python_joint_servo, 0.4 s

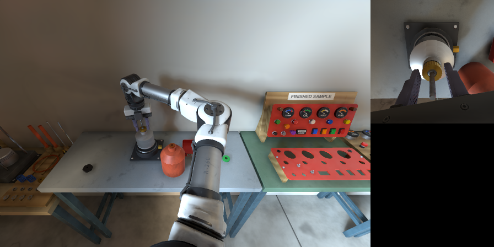R joints 32 102 -92 79 -78 91 45, 827 80 1017, -1 -1 -100, 3 -100 1, 41. Torso joints 675. Base. Camera 254 -17 1478, 76 -15 -63, -20 -98 0
arm.servo_j([0.561, 1.780, -1.599, 1.383, -1.363, 1.594, 0.786])
arm.gripper.move(0.041)
torso.move(0.675)
base.move(0.000, 0.000, 0.000)

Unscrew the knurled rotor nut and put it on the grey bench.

arm.servo_j([0.553, 1.818, -1.646, 1.374, -1.315, 1.562, 1.728])
